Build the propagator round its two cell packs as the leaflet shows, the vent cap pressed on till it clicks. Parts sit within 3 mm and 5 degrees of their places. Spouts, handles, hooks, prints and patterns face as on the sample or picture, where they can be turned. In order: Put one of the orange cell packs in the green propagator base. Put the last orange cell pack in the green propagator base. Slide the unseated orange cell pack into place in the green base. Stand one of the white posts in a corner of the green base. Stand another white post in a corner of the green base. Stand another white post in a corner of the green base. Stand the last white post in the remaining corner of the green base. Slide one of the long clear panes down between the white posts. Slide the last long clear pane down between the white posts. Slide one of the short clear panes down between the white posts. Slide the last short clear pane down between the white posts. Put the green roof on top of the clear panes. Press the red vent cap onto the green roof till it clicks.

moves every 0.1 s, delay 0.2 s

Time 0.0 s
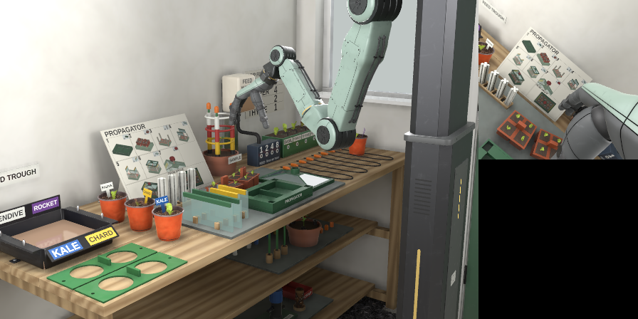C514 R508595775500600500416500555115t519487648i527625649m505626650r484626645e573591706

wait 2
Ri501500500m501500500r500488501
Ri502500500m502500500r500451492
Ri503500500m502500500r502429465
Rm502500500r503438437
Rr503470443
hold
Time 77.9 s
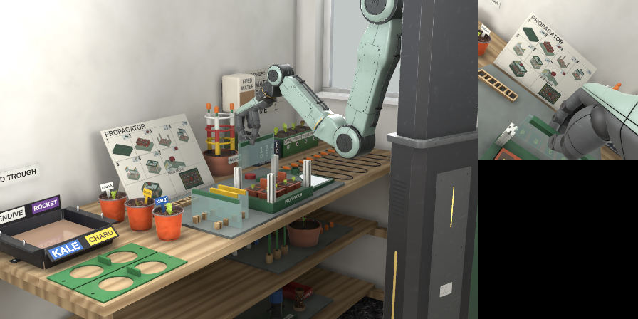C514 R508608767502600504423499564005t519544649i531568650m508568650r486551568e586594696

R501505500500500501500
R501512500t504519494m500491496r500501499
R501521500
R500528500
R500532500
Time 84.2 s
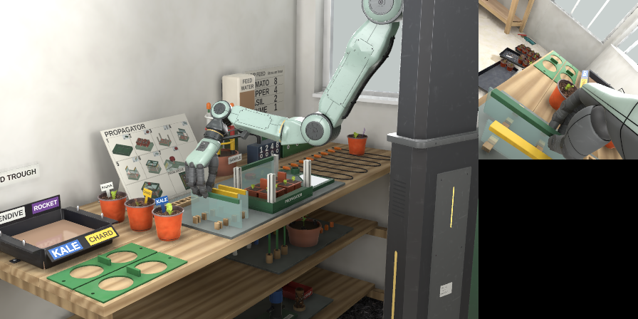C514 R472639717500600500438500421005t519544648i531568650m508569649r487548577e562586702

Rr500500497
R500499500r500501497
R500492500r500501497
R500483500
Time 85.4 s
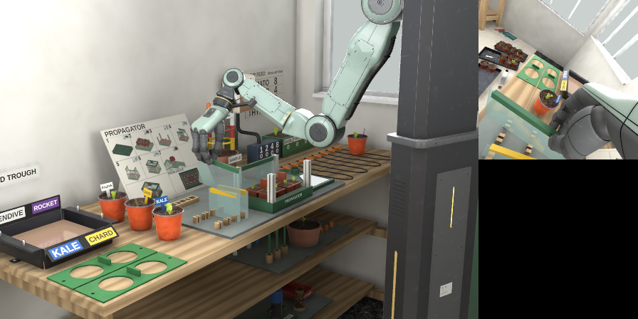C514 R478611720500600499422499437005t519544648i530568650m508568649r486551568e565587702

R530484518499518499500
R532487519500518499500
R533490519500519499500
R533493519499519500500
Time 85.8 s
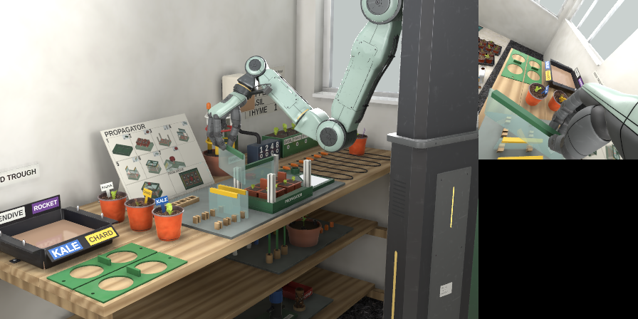C514 R491602728500600498408499462005t519544648i530568650m508568649r486551567e573590701

R533495519499519500500
R534496520500519499500
R534498520500518499500
R534499520499518499500
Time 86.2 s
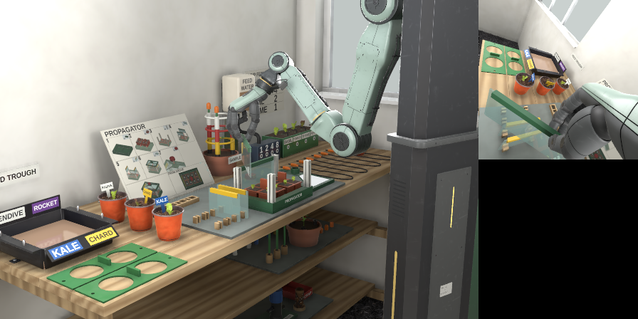C514 R505599736498600497400498490005t519544648i530568650m508568649r486551567e583593698

R534500520499519499500
R534500520500519499500
R534501520500518499500
R534501520500518500500
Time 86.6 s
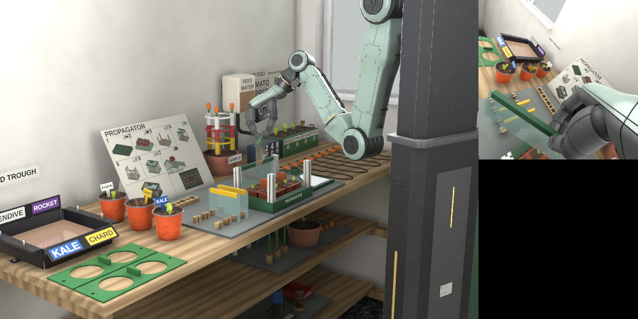C514 R521598745498600496402499519005t519544648i530568650m508568649r486551567e591595693

R535502521500519500500
R536503521500519499500
R536505521500517499500
R534508520500514500500
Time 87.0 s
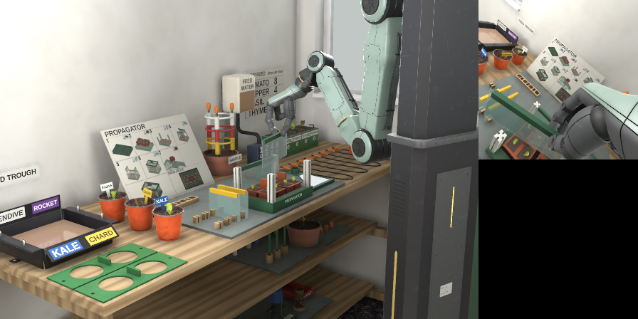C514 R536599754496600496411498546005t519544648i530568650m508568649r486551567e597596688

R525511515500509500500
R515511509500504499500
R506507504
R501503501
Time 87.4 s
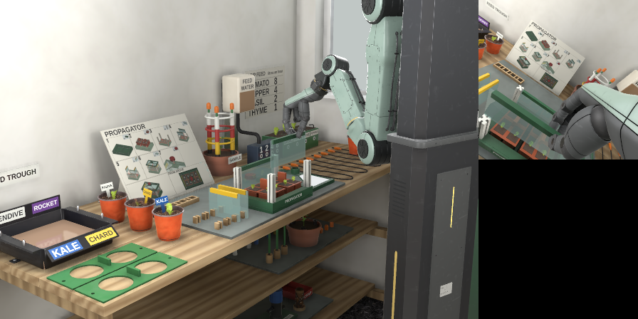C514 R548602761495600496421498561005t519544648i530568650m508568649r486551567e601597684

hold
hold
R500501500501500500500
R500503501
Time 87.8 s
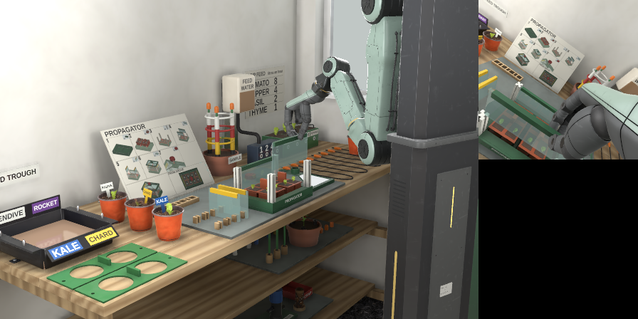C514 R549603762496600497421499561005t519544648i530568650m508568649r486551567e601597683

R500505500501499501500
R500507500
R500509500
R500509500
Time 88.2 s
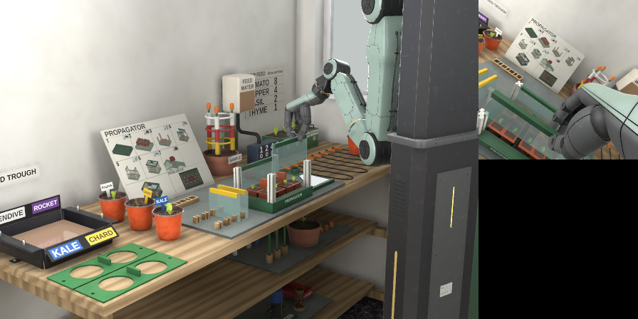C514 R549605762495600498421497561005t519544648i530568650m508568649r486551567e601597681

R501506500
hold
hold
hold
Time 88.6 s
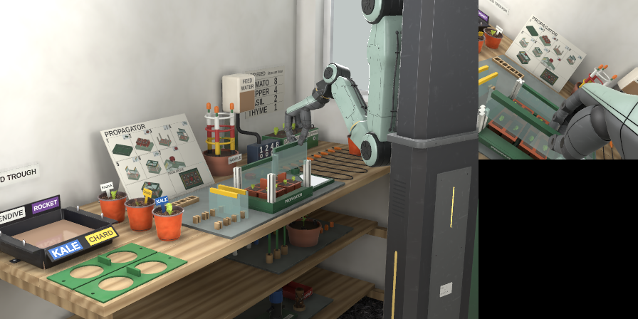C514 R549608762495600498421497561005t519544648i530568650m508568649r486551567e602597679

R500505499
R499512499501501500500
R499521499
R500527500
R500531500
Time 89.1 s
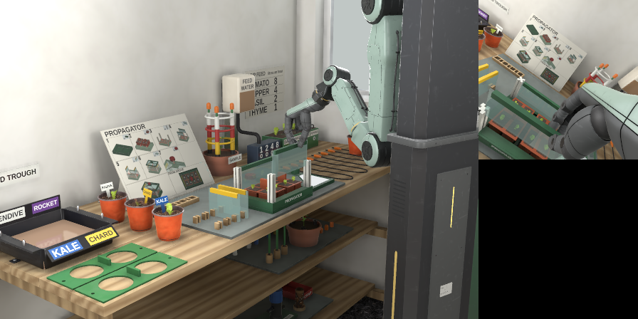C514 R549611762495600499421497561005t519544648i530568650m508568649r486551567e603597677

R500532500500500500500
R500526499
R500518500
R500510500
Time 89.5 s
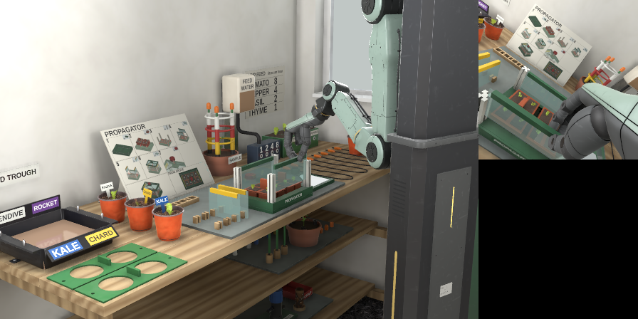C514 R549624762495600499421497561005t519544648i530568650m508568649r486551567e605597671

R500505500
hold
hold
Rt501512496i499493498m499495498r500501500
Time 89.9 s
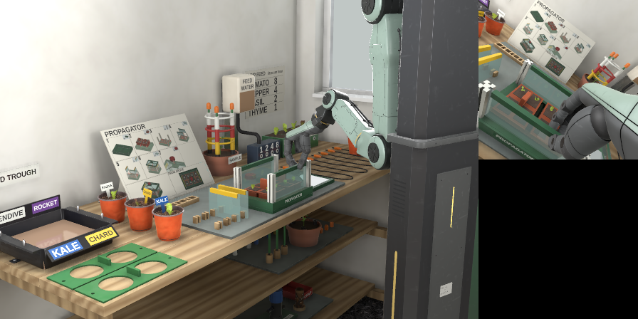C514 R549630762495600499421497561005t519544648i530568650m508568649r486551567e605596669

R500500500t500504499i500498499m500498499r500501500
Rt500499500i500501500m500501500r500499500
R500499500r500499500
R499493499500501500500t500499500i500501500m500501500
R497486498499504500500i500501500m500501500
R492480495498509501500t500498500i500503500m500503500
R487479492498513502500t500494500i500507500m500506500r500499504
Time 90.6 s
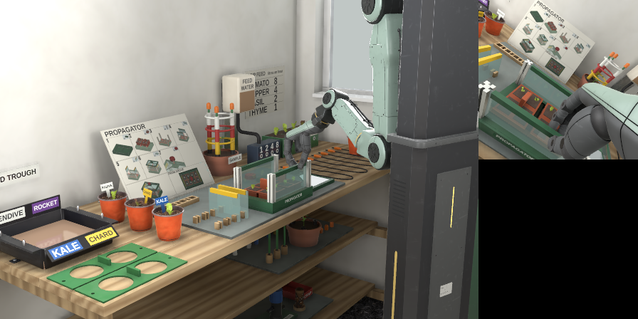C514 R549628762495600499422497562009t519542648i531570650m508570650r486551567e606596669

R482484489497516503500m500506500r500499506
R479490487497518504500r500499506
R478494486497518504500r500499507
R478497486497518504500r500499506
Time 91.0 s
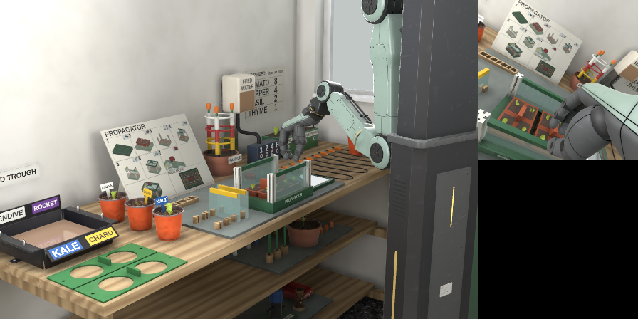C514 R544620758492600497434497575018t519538648i531575650m508575649r487550571e607596669

R479499486497519504500r500499505
R479500485498519504500
R478502485498518504500
R478503485498518505500r500500501
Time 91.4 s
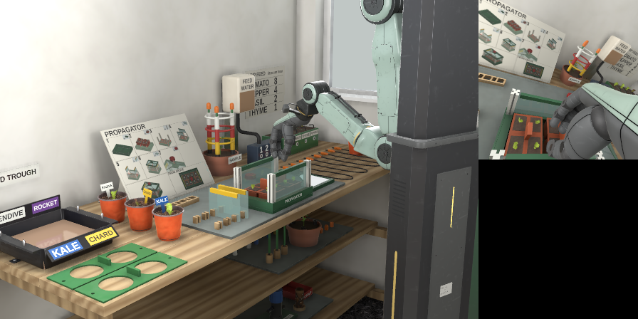C514 R534619752485599496458498591021t519536648i531577650m508576650r487548578e611596669

R478503486499518505500
R478504486499518505500
R478505485499518505500
R478505485499518504500
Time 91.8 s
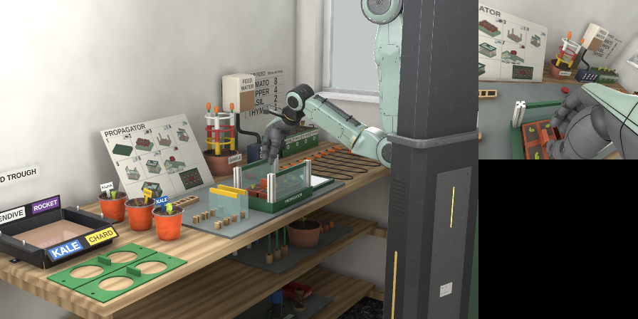C514 R524620746478598499485498599022t519536648i531577650m508576650r487548580e612596673

R478505485499518504500
R478505486500518505500
R478506485500518505500
R479507485500518505500
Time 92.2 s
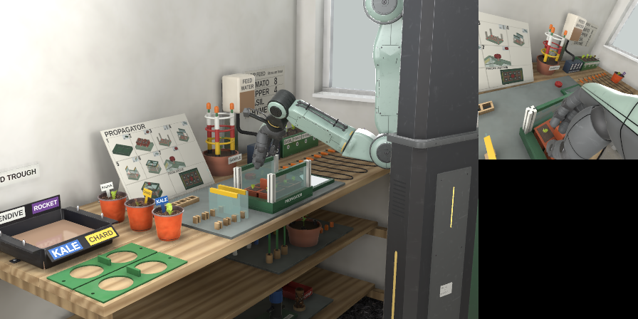C514 R514622739472596505514498599022t519536648i531577650m508576650r487548580e606597678

R478508485501518504500
R478509485501518504500
R477510485501517504500
R478512485501515503500
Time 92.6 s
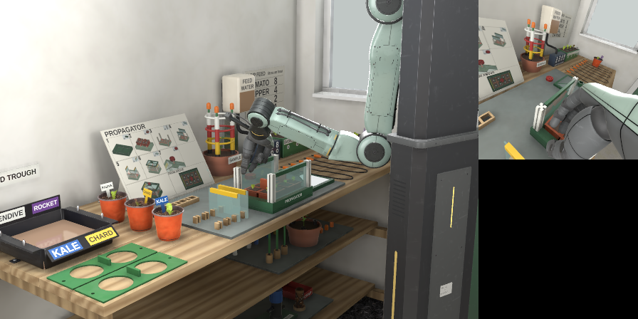C514 R504625733468593516541499591022t519536648i531577650m508576650r487548580e595597680

R484513489500511502500
R490513494500506501500
R496508497
hold
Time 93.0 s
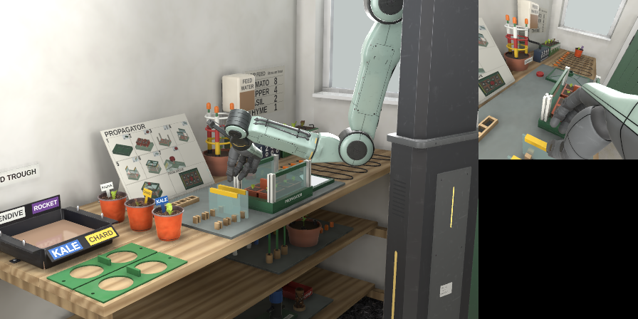C514 R495630727468591525560499580022t519536648i531577650m508576650r487548580e583595681

hold
hold
R500504500
R500509500t500501500i500498500m500499500
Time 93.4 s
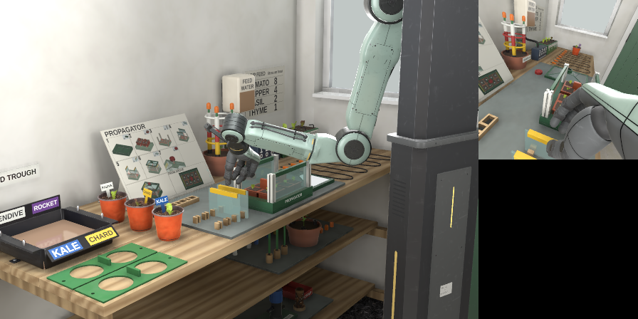C514 R494632727468591525562499579022t519536648i531577650m508576650r487548580e581595680

R500512500t500504500i500495500m500496500
R500514500i500495500
R500512500t500504500i500495500m500496500
R501509500t500504500i500495500m500495500
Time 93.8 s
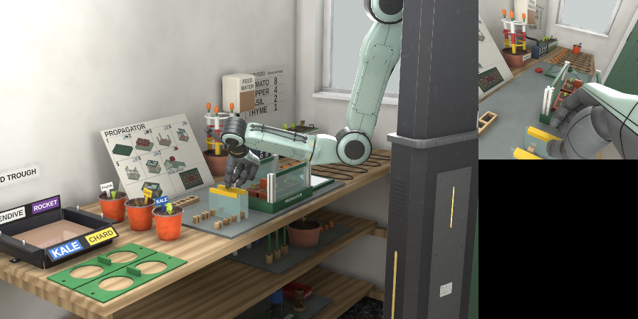C514 R494635727468591525562500579019t519537648i531575650m508575650r487548580e582595680

Ri500495500
R500501500t500504500i500494500m500495500
Rt500499500i500499500m500495500
Rt500501500i500498499m500499500
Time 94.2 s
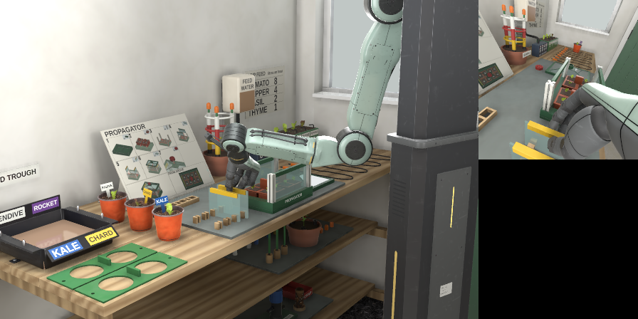C514 R494639727468591525561500579009t519542649i531569650m508570650r487548580e582595680

Rt501508497i499496498m500498498r500500499
Rt502516495i499493497m499496497r500500496
Rt502520494i498491497m499493497
Rt502517495m499493497r500500496
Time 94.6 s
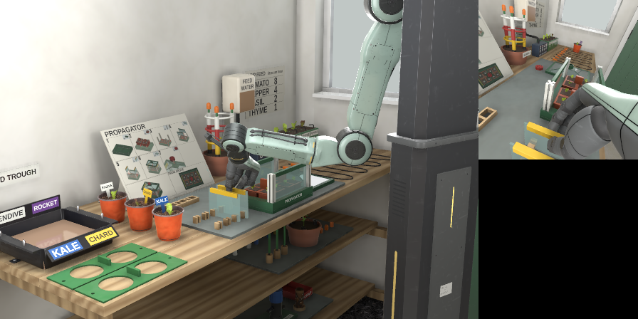C514 R494639726468591525561500579007t519541649i531567650m508568650r487548580e582595680

R500499500r500500497
R500494500i498490496r500500497
R500487500t502516494r500500497
R500477500r500501497
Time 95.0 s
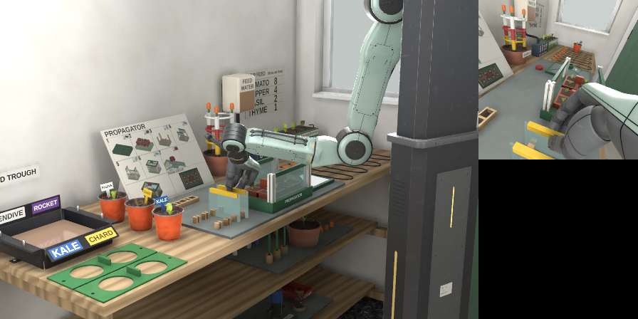C514 R494639727468591525562500579005t519543648i531567650m508568650r487548575e582595680

R501468501
R504459504i498491497r500501497
R508455507500500501500
R515457513502500504500
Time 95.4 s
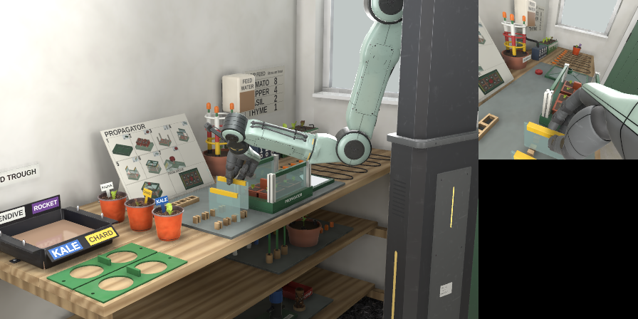C514 R494630727468591525561500579005t519543648i531566650m508568649r487549571e581595681

R522462517504500506500r500501498
R527467521503501505500
R529473524
R525482522499500498500r500502499
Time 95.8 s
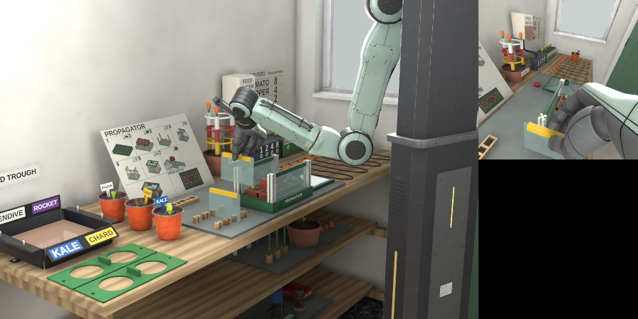C514 R500611732463589527561501579005t519543648i531567650m508568650r487550569e584595681

R518492517497500495500
R510501511498501495500
R505507506499501497500
R502506502
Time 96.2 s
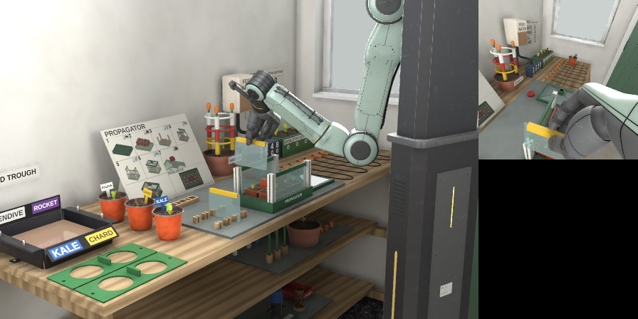C514 R511602741464590525561502579005t519543648i531567650m508568650r487552567e588596683

R501502500
hold
hold
R499501500502502499500
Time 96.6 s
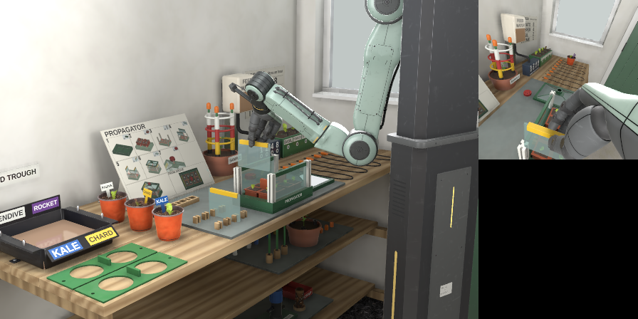C514 R513604742467591525562501578005t519543648i531567650m508568650r487552567e588596683

R499502499503503499500
R500502499502502499500
R500503499
R500504500
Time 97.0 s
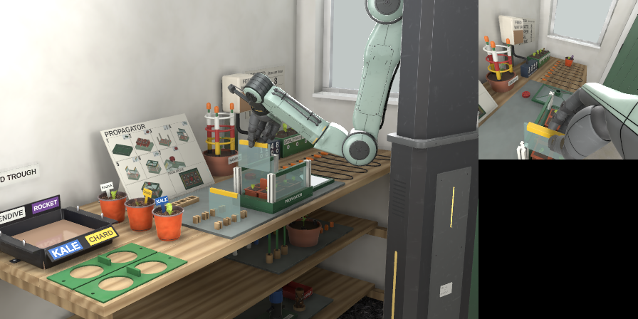C514 R513605743468591528564499577005t519543648i531567650m508568650r487552567e588596683

R500505500
R500506500
R500507500
hold
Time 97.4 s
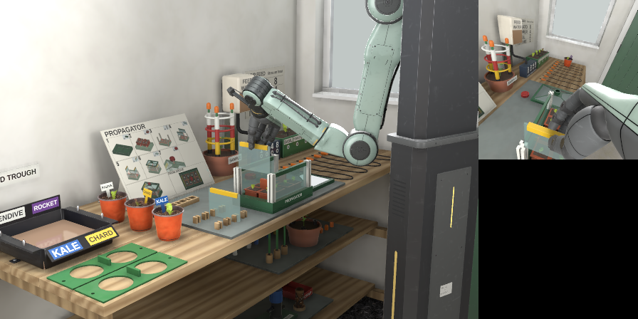C514 R513607742469591528564498577005t519543648i531567650m508568650r487552567e588596683

hold
hold
R500506500
R500513500500501500500
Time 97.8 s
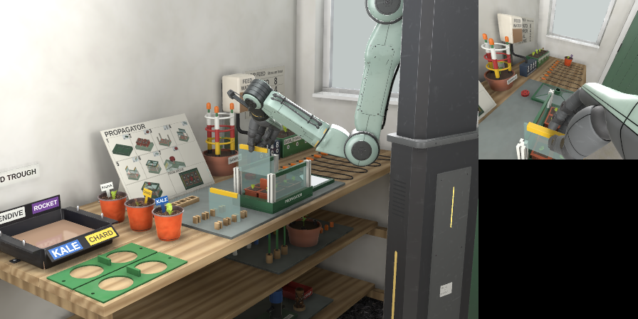C514 R512609742469591528564498577005t519543648i531567650m508568650r487552567e589596682

R501521500
R500527500
R500531500
R500532500
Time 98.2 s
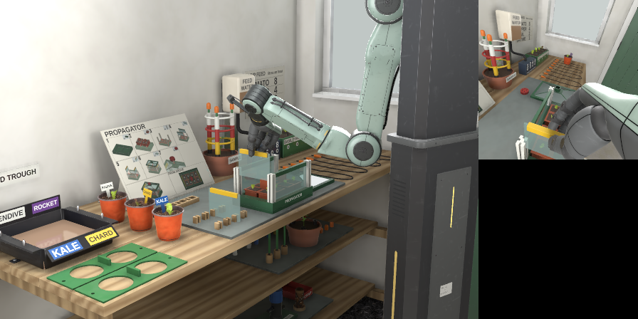C514 R513614742469591529565498576005t519543648i531567650m508568650r487552567e591596682

R501526500
R500518500
R500510500
R500505500
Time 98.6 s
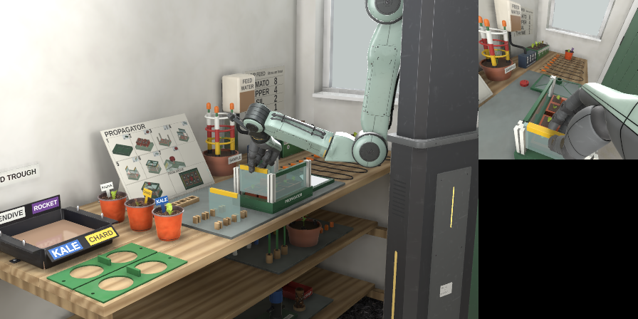C514 R513627742469591529565498576005t519543648i531567650m508568649r487552567e595597681

hold
R500501500
hold
hold
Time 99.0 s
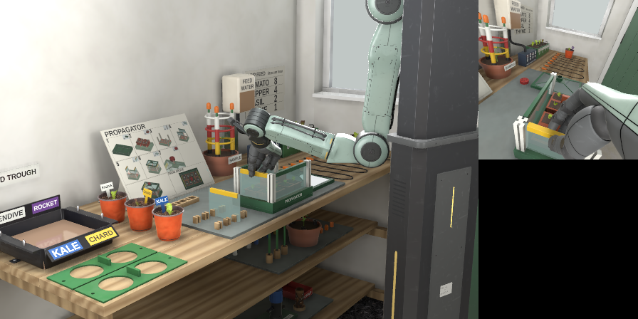C514 R513630742469591529565498576005t519543648i531567650m508568649r487552567e595597681

Rt501508498i499495498m500496498
R500500500t501500500i500499500m500499500
Rt500499500i500501500m500501500
R500499500i500501500
R499494500t500500499i500501500m500501500
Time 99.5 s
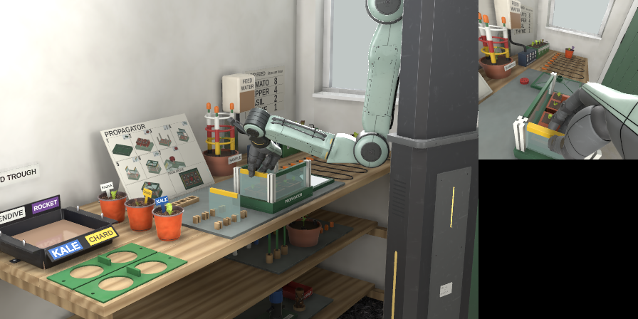C514 R513630742469591529565498576006t519542648i531567650m508568650r487552567e595597681

R498486499t500499500i500502500m500501500
R494479495499499499500t500496500i500506500m500506500r500500501
R489476490t500493501i500508500m500508500r500498505
R481484482498499499500t500495500r500498506
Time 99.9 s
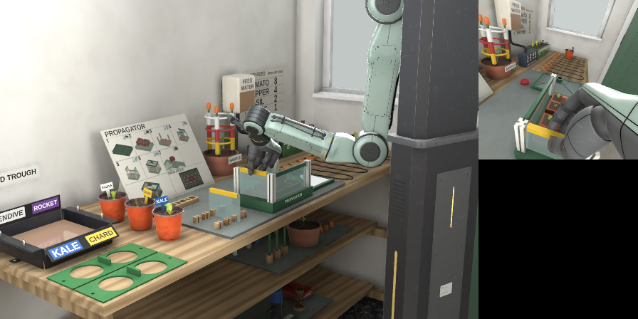C514 R512627742469591529565498576009t519541648i531569650m508570650r487552567e595597681

R473496475498499498500t501498500m500503500r500499506
R468508471498499498500r500499507
R466515469497498498500r500499506
R468519469497498498500r500498505
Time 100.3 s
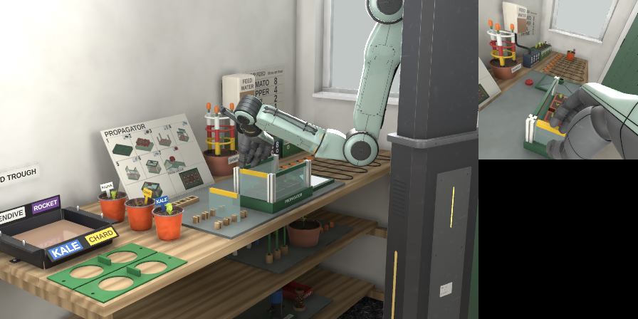C514 R504621735471592526564498577022t519535648i531576650m508577650r487550573e586596682

R472520473497499499500
R480517482498499499500
R489512490
R496506496
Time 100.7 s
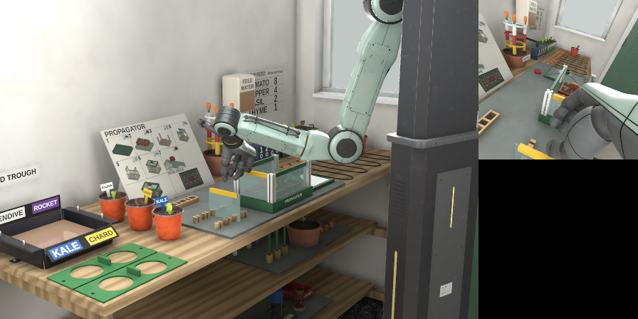C514 R491628721473594523562499578022t520536648i531576650m508577650r487548579e575593680

hold
hold
hold
hold
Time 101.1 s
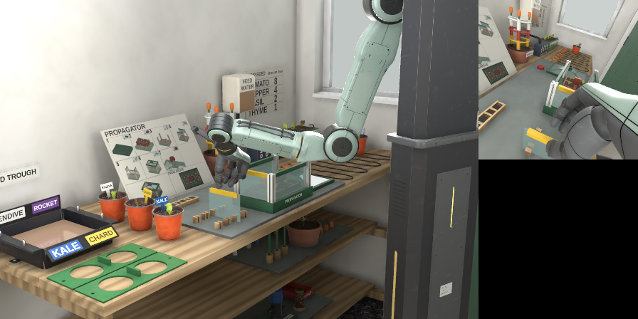C514 R488632718474594522562499579022t520536648i531576650m508577650r487548579e572592679

R500505500
R501509500t500501500i500497499m500498500
R501512500t500504500i500494499m500495500
R500513500i500494500
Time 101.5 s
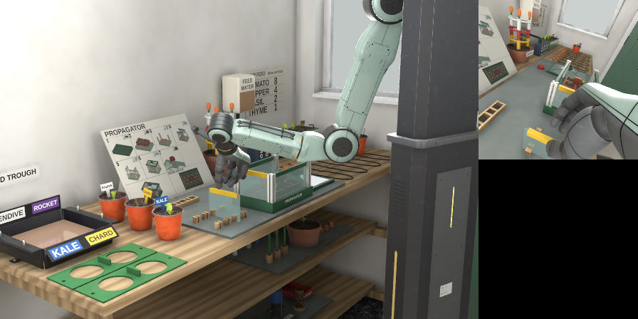C514 R488633718473594522562499579022t520536648i531576650m508577650r487548579e572592679

R500512500t500504500m500495500
R500509500t500504500i500496500m500495500
R501505500i500494500m500495500
Rt500504500m500495500
